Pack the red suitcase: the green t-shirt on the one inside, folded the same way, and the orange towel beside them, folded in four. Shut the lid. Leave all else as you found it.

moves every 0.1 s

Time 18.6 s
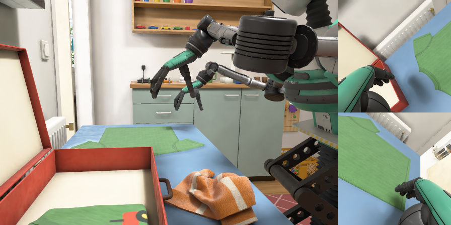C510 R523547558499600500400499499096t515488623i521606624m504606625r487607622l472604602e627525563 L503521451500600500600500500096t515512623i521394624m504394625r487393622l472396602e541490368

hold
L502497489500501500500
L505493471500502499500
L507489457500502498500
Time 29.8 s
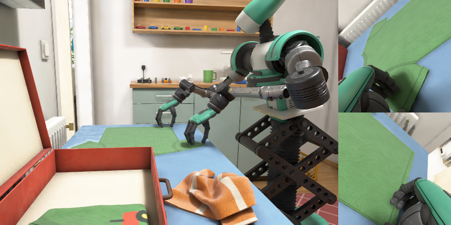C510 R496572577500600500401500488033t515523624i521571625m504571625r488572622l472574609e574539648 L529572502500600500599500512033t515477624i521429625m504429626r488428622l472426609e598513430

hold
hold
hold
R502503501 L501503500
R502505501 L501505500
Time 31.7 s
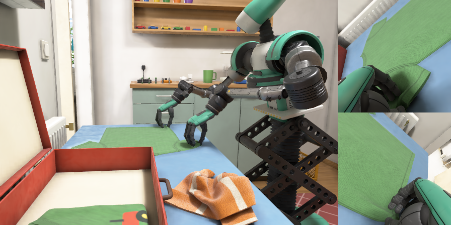C510 R494573577499600500401499487013t515532625i521560626m504560625r488561622l472563609e573539648 L527573501500600500599500512017t515470624i521438625m504439625r488439622l472437609e596513430

R498505500t500505500i500492499m500495500r500495500l501495500 L498503499t500496500i500504500m500505500r500505500l500505500
R499504500t500505500i500493499m500495500r500494500l501495500 L498503499t500496500i500504500m500505500r500505500l500505500
R499504500t500504500i500494500m500495500r500494500l500495500 L498503500t500495500i500504500m500505500r500505500l500505500
R499504500t500506499i500494499m500495500r500494500l500495500 L498503500t500495500i500504500m500505500r500506500l500505500
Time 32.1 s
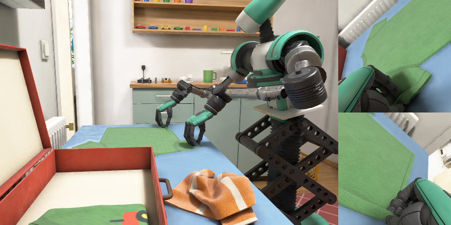C510 R493573577499600500401499487003t515536625i521553626m504554625r488554622l473557609e573539647 L525573501500600500599500512007t515466624i521443625m504445625r488446622l472444609e596513431

R499504500t500508499i500494498m500495500r500494500l500495500 L498503499t500495500i500504500m500505500r500506500l500505500
Rt500503499m500495500r500495500l500495500 Lt500495500i500504501m500505500r500506500l500505500
Ri500498500m500494500l500495500 Lt500494500i500504501m500505500l501504500
Rt502520493i499490496m500496497 Lt500493500i500505500
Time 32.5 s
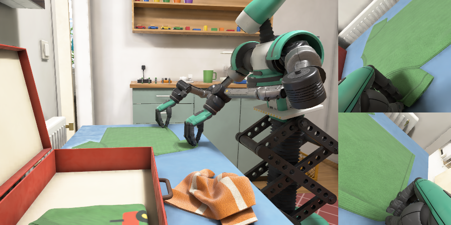C510 R492573577499600500401499487001t515534626i521551626m504550626r488547622l472550609e572539646 L525573501500600500599500512000t515463626i521448626m504450626r488453622l472450609e596513431

Rt504535485i498483493m501494495 Lt500489497i500506498m500503499
Rt506545476i497477489m501491494 Lt502473489i499515494m501507496
Ri497477488 Lt504460479i498523490m501511494
R501504501i498477488 L501504500t505456475i497525488m501513493
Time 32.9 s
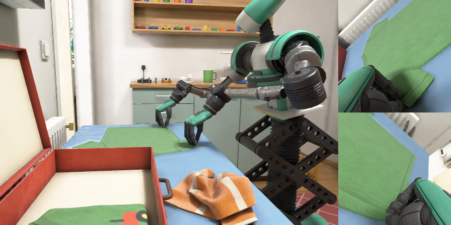C510 R492573576500600500401500487000t515537625i521550626m504550625r488547622l472549609e572539646 L525573501500600500599500512000t516462626i522448626m505451626r488453622l473451609e596513431

Rt506544476i497476488
Li497525488
Rt505543476
Rm501490495
R501502500 L501501500
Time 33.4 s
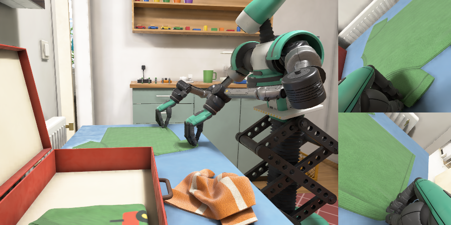C510 R492573577500600500401500487000t516538625i522551626m506549625r488547622l472549609e572539646 L525573501500600500599500512000t516461626i522448626m504452626r488453622l473451609e596513431

R500501500 L500497500
R499499500m499489494 L499492499
R499496500 L498489499
R500494500 L498487500
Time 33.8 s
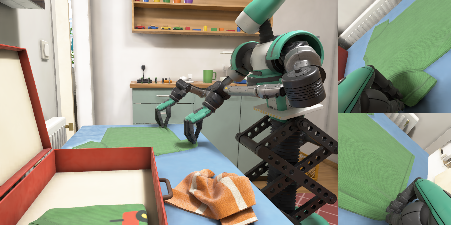C510 R492572577500600500401500487000t516538625i522551626m506549625r488547622l472549609e571539646 L524570501500600500599500512000t516461626i522448626m504452626r488453622l473451609e595513431

R500494500t505544476 L498487500
R499495500 L499489500
R499496500 L499492500
L500496500
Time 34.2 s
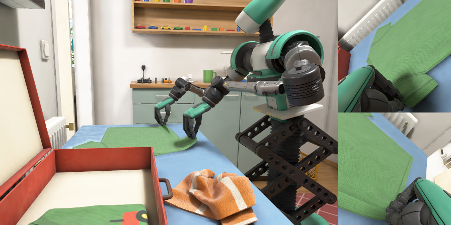C510 R491570576500600500401500487000t516538625i522551626m506550625r488547622l472549609e571539646 L523566501500600500599500512000t516462626i522448626m504452626r488453622l473451609e595511430

hold
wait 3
R501497501 L498492500
R500494501 L495483499
R499492500 L492478499
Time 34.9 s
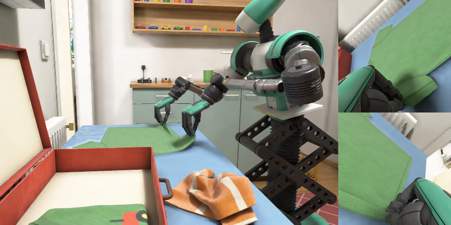C510 R491568576500600500401500487000t516538625i522551626m506550625r488547622l472549609e570538646 L521562501500600500599500512000t516462626i522448626m504452626r488453622l473451609e594510430

R498493500 L492480499
R498494500e489497494 L490481499
R497494500 L488482499e486495505
R497495500 L486483498
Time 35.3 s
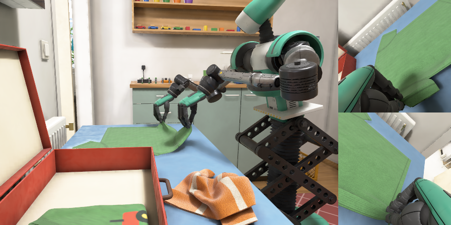C510 R489566576500600500401500487000t516538625i522551626m506550625r488547622l472549609e568537646 L517555500500600500599500512000t516462626i522448626m504452626r488453622l473451609e591508431

R496494500 L484484498
R496495500 L484486498
R496495499 L483487498
R496496499 L481488497
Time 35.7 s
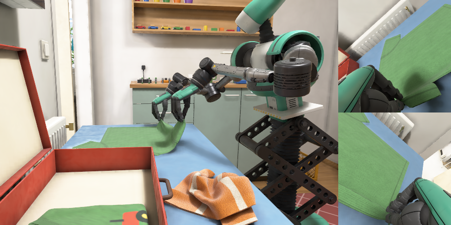C510 R487563576500600500401500487000t516538625i522551626m506550625r488547622l472549609e566536644 L510548499500600500599500512000t516461626i522448626m504452626r488453622l473451609e587506432

R495496500 L480490498
R495497500 L480492498
R495498500 L479493497
R495499499 L479495497
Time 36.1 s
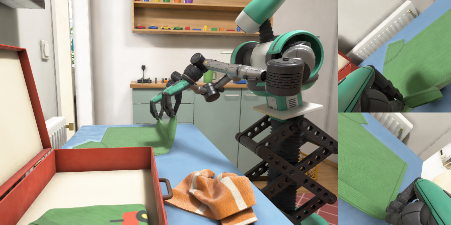C510 R485562576500600500401500487000t516538625i522551626m506550625r488547622l472549609e565536643 L501545498500600500599500512000t516461626i522448626m504452626r488453622l473451609e583506435

R494498499 L479497497
R494499499 L478498497e483500512
R495500500 L478500497e483499513
R495501500 L478502497
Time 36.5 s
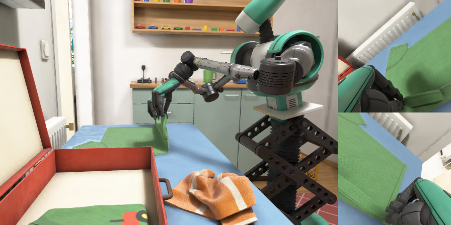C510 R482561575500600500401500487000t516538625i522551626m506550625r488547622l472549609e563536642 L492544497500600500599500512000t516461626i522448626m504452626r488453622l473451609e578505438

R495500500 L478503498
R495502500 L479505497
R494502499 L479507497
R494503499 L480509497
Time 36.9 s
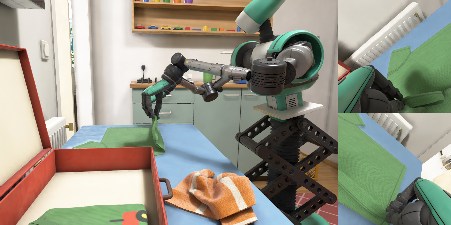C510 R479562575500600500401500487000t516538625i522551626m506550625r488547622l472549609e562535640 L483545496500600500599500512000t516461626i522448626m504452626r488453622l473451609e574506442

R495503500 L481510497
R496504500 L482512498
R496504500 L482513498
R496505499 L484515498
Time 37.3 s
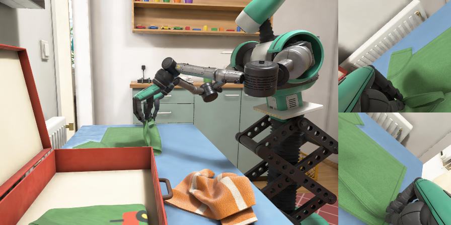C510 R477563575500600500401500487000t516538625i522551626m506550625r488547622l472549609e561535639 L476549495500600500599500512000t516461626i522448626m504452626r488453622l473451609e570508446

R496505499 L485516498
R496506500 L487517498
R497506500 L488518498
R497507500 L489519499
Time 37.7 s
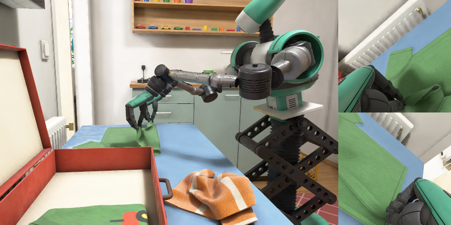C510 R475565574500600500401500487000t516538625i522551626m506550625r488547622l472549609e561536638 L468556494500600500599500512000t516461626i522448626m504452626r488453622l473451609e568510450

R498507500 L491519499
L495512500e490503513
L500505499
hold
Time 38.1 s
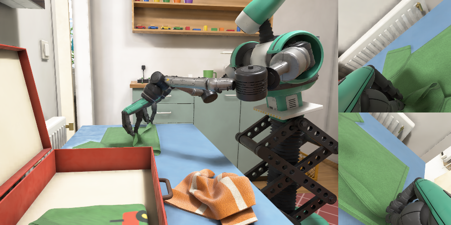C510 R474567574500600500401500487000t516538625i522551626m506550625r488547622l472549609e560537637 L465562494500600500599500512000t516461626i522448626m504452626r488453622l473451609e566511452

L502499500
R501500500
hold
hold
hold
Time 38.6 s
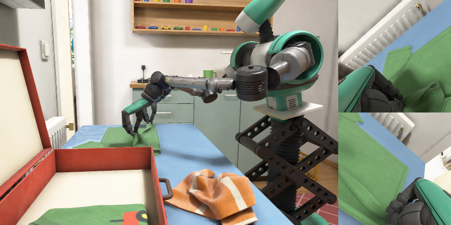C510 R474567574500600500401500487000t516538625i522551626m506550625r488547622l472549609e560536637 L465562494500600500599500512000t516461626i522448626m504452626r488453622l473451609e566511452

hold
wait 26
R503499501 L506495501
R505497501 L511489501
R507495501 L515484502
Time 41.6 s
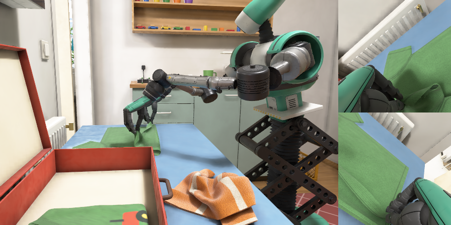C510 R474566574500600500401500487000t516538625i522552626m506550625r488547622l472549609e561536637 L467560494500600500599500512000t516461626i522448626m504452626r488453622l473451609e567510450

R509495501 L517483502
R510496502 L520483502
R510496502 L522484503
R511498502 L525487503
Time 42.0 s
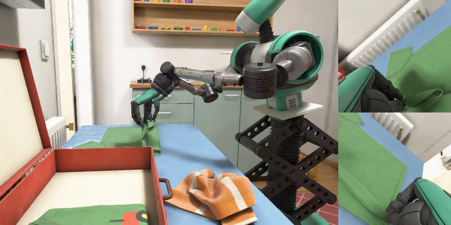C510 R478564575500600500401500487000t516538625i522552626m506550625r488547622l472549609e562536639 L475552495499600500599501512000t516461626i522448626m504452626r488453622l473451609e570509446

R512499501 L527490504
R512500502 L528493504
R512500502 L529495504e506497494
R512501502 L529496503
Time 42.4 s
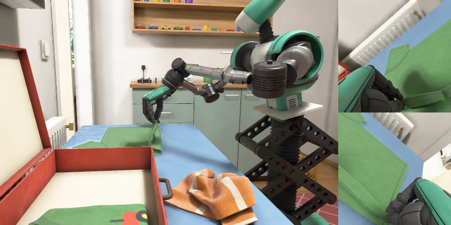C510 R482564575500600500401500487000t516538625i522552626m506550625r488547622l472549609e564537641 L486549496500600499599501512000t516461626i522448626m504452626r488453622l473451609e575508441

R512500501 L529496503
R511500501 L527498503
R510501502 L525498503
R509501502 L522499503
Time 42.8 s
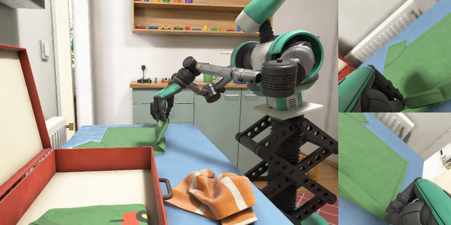C510 R486564576500600500401500487000t516538625i522552626m506550625r488547622l472549609e566537643 L496548497499600500599501512000t516461626i522448626m504452626r488453622l473451609e580507437

R508500501 L519500503
L512501502
hold
R501501501
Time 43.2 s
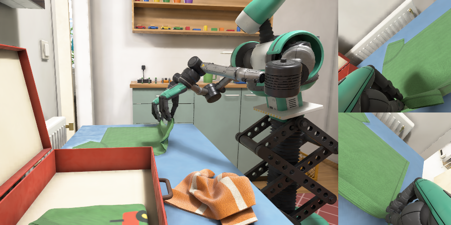C510 R487564576500600500401500487000t516538625i522552626m506550625r488547622l472549609e567537644 L500548498500600500599500512000t516461626i522448626m504452626r488453622l473451609e583507435

hold
hold
hold
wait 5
R500501500 L498502500
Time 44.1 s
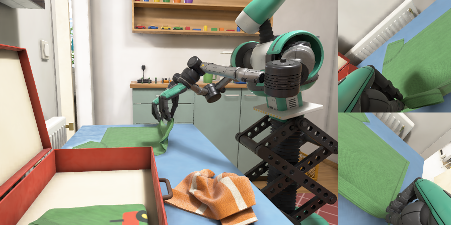C510 R487564576500600500401500487000t516538625i522552626m506550625r488547622l472549609e567537644 L499548498500600500599500512000t516461626i522448626m504452626r488453622l473451609e582507436

R498501500 L493505499
R496501500 L489507498
R495501500 L487508498
R495502499 L486509498
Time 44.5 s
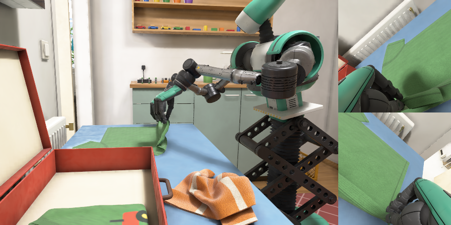C510 R485564576500600500401500487000t516538625i522552626m506550625r488547622l472549609e566537643 L494551497500600500599500512000t516461626i522448626m504452626r488453622l473451609e581508437

R494502499 L485510498
R494502499 L483510498
R493503500 L482511498
R493504500 L481512498e485504514
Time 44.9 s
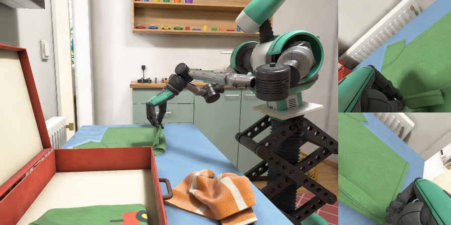C510 R482565575500600500401500487000t516538625i522552626m506550625r488547622l472549609e565537642 L487555496500600500599500512000t516461626i522448626m504452626r488453622l473451609e577510440

R493504499 L482513498e485503514
R494503499 L482512498
R495504499 L483513497
R494504500 L483512497
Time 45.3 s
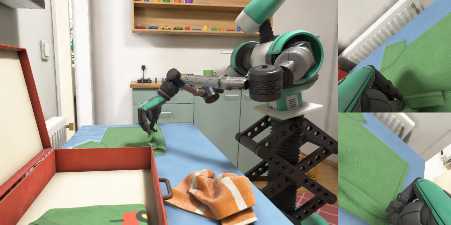C510 R479567575500600500401500487000t516538625i522552626m506550625r488547622l472549609e564537640 L479560495500600500599500512000t516461626i522448626m504452626r488453622l473451609e574511444

R495505500 L484512498
R495504500 L486510499
R497504500 L488510499
R497504500 L490508498
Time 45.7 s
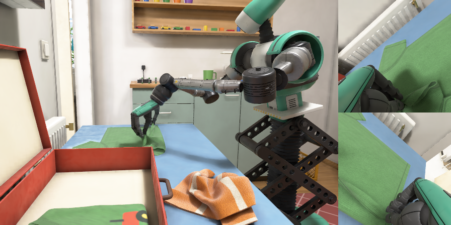C510 R477568575500600500401500487000t516538625i522552626m506550625r488547622l472549609e563537639 L474564495500600500599500512000t516461626i522448626m504452626r488453622l473451609e571512447

R498504500 L492507499
L496504499
hold
hold
hold
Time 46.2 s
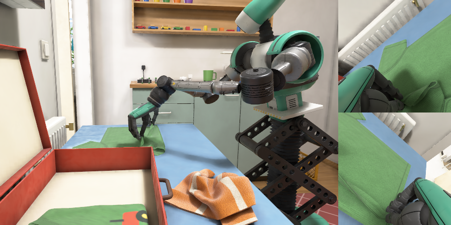C510 R476569575500600500401500487000t516538625i522552626m506550625r488547622l472549609e562538638 L471565494500600500599500512000t516461626i522448626m504452626r488453622l473451609e569513449

hold
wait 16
R500501500 L499503500
R499502500 L497505500
R498503500 L495508500
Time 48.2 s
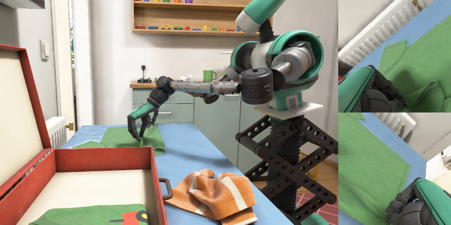C510 R476569575500600500401500487000t516538625i522552626m506550625r488547622l472549609e562538638 L470566494500600500599500512000t516461626i522448626m504452626r488453622l473451609e569513449

R497504500 L494508499
R498503500 L494508499
R498502500 L495506499
L498504500
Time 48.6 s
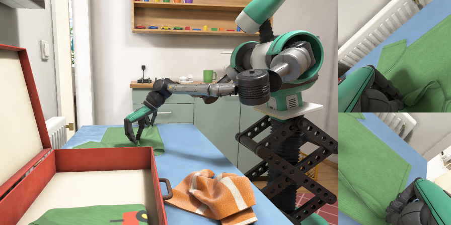C510 R474570574500600500401500487000t516538625i522552626m506550626r488547622l472549609e562538637 L467569494500600500599500512000t516461626i522448626m504452626r488453622l473451609e567514452

hold
hold
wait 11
R500501500t504540478i497477489m499490494r500502500l500502500 L501500500t505460478i497523489m501509494r500498500l499499500
R499501500t501521490i498495498m499502498r499510501l498509501 L499500500t502479490i499505498m500497498r499490501l499494501
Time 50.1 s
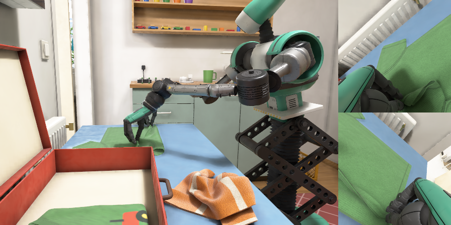C510 R474570574500600500401500487000t516538625i522552626m505550625r488547622l472549609e562538637 L467570494500600500599500512000t516461626i522448626m504452626r488453622l473451609e567514452

R498500499t500495498i499511500m499512500r499520500l499520501 L498500500t500505498i499489500m500483500r499480500l498481501
R497500499t500484499i500517500m500516500r500521500l500521500 L498500500t499518500i499482499m499479500r500479500l500480500
R497500500t500479500i500519499m500516500l501514499 L498500500t499523501i499486498m500482500
R498500500t499485501i500512499m500512500r501507499l501508499 L498500500t499515501i500489499r501493499l501492499
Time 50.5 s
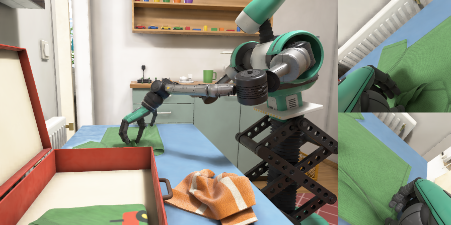C510 R473570574500600500401500487025t515527624i521568626m504566625r487569622l471571610e561538636 L465570493500600500599500513027t515474625i521432625m504432625r487431622l472431610e567514453

R498500500t500495500i500504499m500506500 L498500500t500504500i500496500m500497500l501495499
R497500500l501502500 L498500500
R495500500t500501500i500499500 L495500499r500499500l500499500
R492500499 L492500499
